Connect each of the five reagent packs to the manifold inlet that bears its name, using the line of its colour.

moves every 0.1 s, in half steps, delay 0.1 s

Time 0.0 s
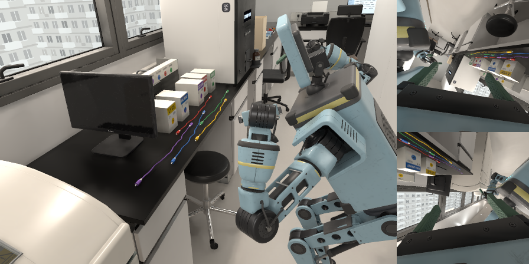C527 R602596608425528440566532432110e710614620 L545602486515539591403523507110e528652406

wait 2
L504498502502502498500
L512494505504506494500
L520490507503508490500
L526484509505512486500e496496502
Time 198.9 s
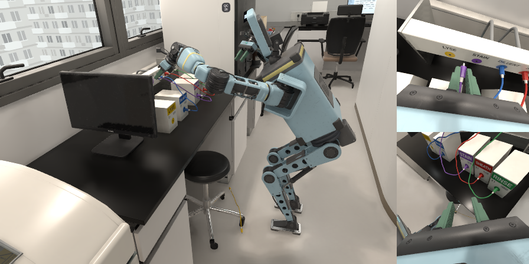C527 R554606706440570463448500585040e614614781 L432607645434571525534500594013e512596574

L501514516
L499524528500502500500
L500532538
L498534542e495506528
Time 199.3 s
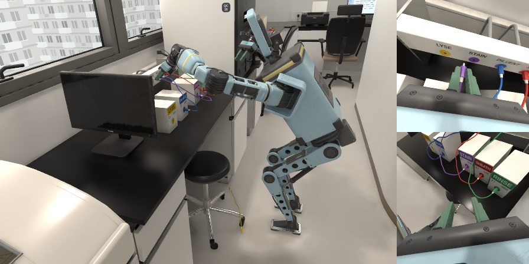C527 R554606706440570463448500585040e614614781 L432610648434571525535500594013e512597576

L494528538
L489518525
L485510513500502500500
hold
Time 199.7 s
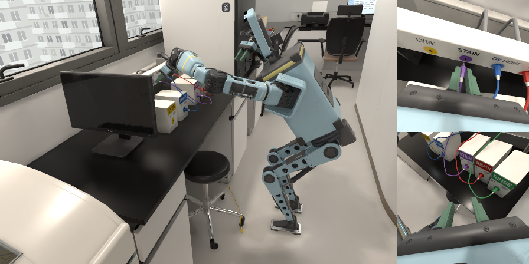C527 R554606706440570463448500585040e615614781 L430616656434571525535500594013e511599582

hold
L500498502
hold
hold
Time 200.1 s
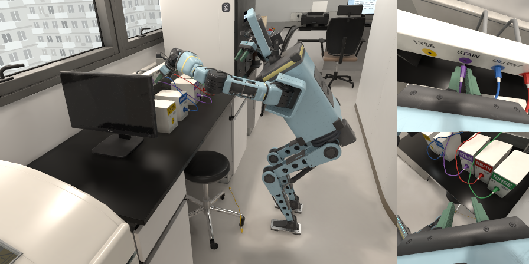C527 R554606706440570463448500585040e615614781 L429616656434571526536500593013e511599584

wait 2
L496500502
L492500504
L490500506498500500500
L490500505
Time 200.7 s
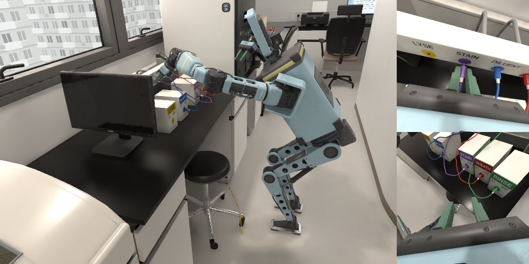C527 R554606706440570463448500585040e615614781 L429616657434571526536500593013e511599585

L490498505
L488498505502500502500
L484496505502498504500
L480496505502500506500
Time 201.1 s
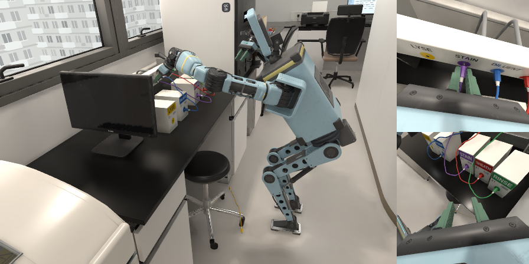C527 R554606705440570463448500585040e614614781 L428616658435572525536500593013e511599588

L478494507502500508500
L474492509
L472492509505500510500
L469494512
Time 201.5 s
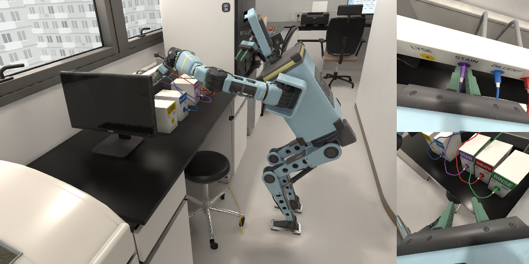C527 R555606705439570463447500585040e614614781 L427616658435572524535501594013e511599590

L467498512
L465500512
L463500512
L463502514
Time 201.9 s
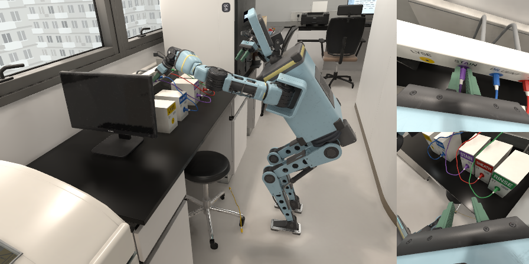C527 R555606705439570463447500585040e614614781 L425615658434571525536500593014e511599592

L494506502500500500500
hold
hold
hold
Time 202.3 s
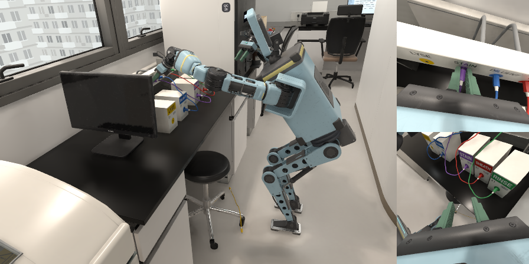C527 R554606706440571463448500585040e614614781 L425615658434571525536501593013e511599591

hold
hold
L492506504502500504500
L492506504504500508500
